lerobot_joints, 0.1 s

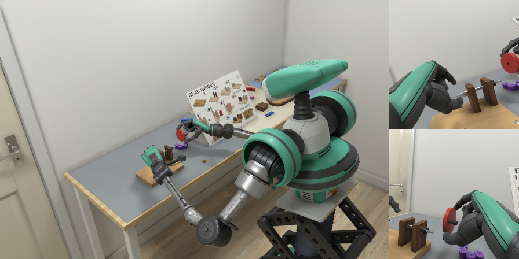R joints 41 11 -37 88 22 -12 35, 653 79 920, 48 74 -47, 70 0 71, 38, tips 14 11 124, 15 82 126, 6 45 63, -10 42 56, -22 42 51. L joints 18 46 -6 102 79 -18 -11, 628 265 904, 61 -49 -63, -72 0 -70, 19, tips 15 -23 125, 15 -71 126, 6 -43 74, -10 -40 66, -21 -39 60. Torso joints 194. Base. Camera -470 1009 1773, 65 -58 -50, -69 -72 -6
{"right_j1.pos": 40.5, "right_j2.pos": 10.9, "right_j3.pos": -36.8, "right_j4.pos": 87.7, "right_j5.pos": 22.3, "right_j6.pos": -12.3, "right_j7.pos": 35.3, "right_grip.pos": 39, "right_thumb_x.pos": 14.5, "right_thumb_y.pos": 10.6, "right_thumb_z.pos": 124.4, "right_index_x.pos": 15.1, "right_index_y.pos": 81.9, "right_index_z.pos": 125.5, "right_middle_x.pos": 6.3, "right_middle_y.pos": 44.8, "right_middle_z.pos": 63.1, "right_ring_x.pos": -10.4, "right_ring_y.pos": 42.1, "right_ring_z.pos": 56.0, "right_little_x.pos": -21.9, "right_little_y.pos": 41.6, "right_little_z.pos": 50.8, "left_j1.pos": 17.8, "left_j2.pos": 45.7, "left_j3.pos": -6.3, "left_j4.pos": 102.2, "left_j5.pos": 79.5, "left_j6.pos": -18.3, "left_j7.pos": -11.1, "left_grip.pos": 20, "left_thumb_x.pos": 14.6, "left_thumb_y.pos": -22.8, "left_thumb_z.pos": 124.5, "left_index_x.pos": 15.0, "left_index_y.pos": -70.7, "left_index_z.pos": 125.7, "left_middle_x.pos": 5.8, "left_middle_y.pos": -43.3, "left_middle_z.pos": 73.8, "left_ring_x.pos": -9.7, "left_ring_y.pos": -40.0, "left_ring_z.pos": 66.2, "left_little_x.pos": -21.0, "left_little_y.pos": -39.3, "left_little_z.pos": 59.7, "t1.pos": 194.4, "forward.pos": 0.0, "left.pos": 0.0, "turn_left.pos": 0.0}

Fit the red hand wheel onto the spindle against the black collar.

{"right_j1.pos": 39.1, "right_j2.pos": 9.2, "right_j3.pos": -38.2, "right_j4.pos": 82.7, "right_j5.pos": 21.7, "right_j6.pos": -7.2, "right_j7.pos": 34.3, "right_grip.pos": 23, "right_thumb_x.pos": 15.4, "right_thumb_y.pos": 24.6, "right_thumb_z.pos": 123.3, "right_index_x.pos": 16.1, "right_index_y.pos": 68.6, "right_index_z.pos": 124.5, "right_middle_x.pos": 6.3, "right_middle_y.pos": 44.8, "right_middle_z.pos": 63.0, "right_ring_x.pos": -10.1, "right_ring_y.pos": 41.9, "right_ring_z.pos": 56.2, "right_little_x.pos": -21.5, "right_little_y.pos": 41.6, "right_little_z.pos": 50.7, "left_j1.pos": 17.8, "left_j2.pos": 45.7, "left_j3.pos": -6.3, "left_j4.pos": 102.1, "left_j5.pos": 79.8, "left_j6.pos": -18.3, "left_j7.pos": -11.4, "left_grip.pos": 20, "left_thumb_x.pos": 14.8, "left_thumb_y.pos": -22.7, "left_thumb_z.pos": 124.5, "left_index_x.pos": 14.8, "left_index_y.pos": -70.9, "left_index_z.pos": 125.7, "left_middle_x.pos": 5.7, "left_middle_y.pos": -43.3, "left_middle_z.pos": 73.9, "left_ring_x.pos": -9.8, "left_ring_y.pos": -40.1, "left_ring_z.pos": 65.9, "left_little_x.pos": -21.7, "left_little_y.pos": -39.3, "left_little_z.pos": 59.1, "t1.pos": 194.5, "forward.pos": 0.0, "left.pos": 0.0, "turn_left.pos": 0.0}
